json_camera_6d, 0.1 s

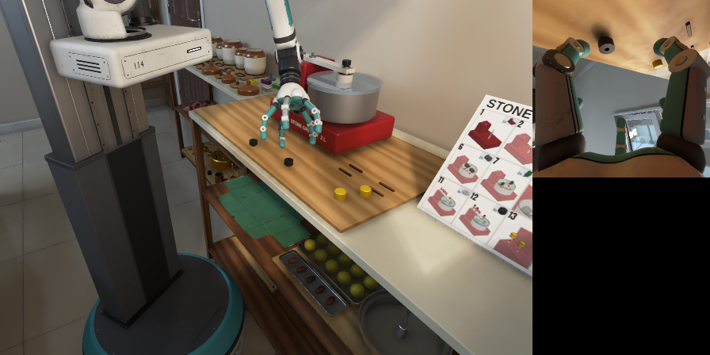R 74 -120 951, 2 97 -22, 33 -22 -92, 140, tips 0 -76 147, 74 -24 147, 46 64 147, -47 64 147, -75 -24 147. Base. Camera 1347, 0 -85 -53
{"arm": {"position": [0.074, -0.120, 0.951], "rotation": [0.944, 0.054, 0.326, 0.330, -0.217, -0.919], "gripper": 0.140, "thumb": [0.000, -0.076, 0.147], "index": [0.074, -0.024, 0.147], "middle": [0.046, 0.064, 0.147], "ring": [-0.047, 0.064, 0.147], "little": [-0.075, -0.024, 0.147]}, "base": [0.000, 0.000, 0.000]}

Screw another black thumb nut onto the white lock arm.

{"arm": {"position": [0.074, -0.115, 0.954], "rotation": [0.816, 0.031, 0.577, 0.578, -0.068, -0.813], "gripper": 0.125, "thumb": [0.000, -0.073, 0.147], "index": [0.064, -0.021, 0.147], "middle": [0.040, 0.055, 0.147], "ring": [-0.041, 0.055, 0.147], "little": [-0.065, -0.021, 0.147]}, "base": [0.000, 0.000, 0.000]}
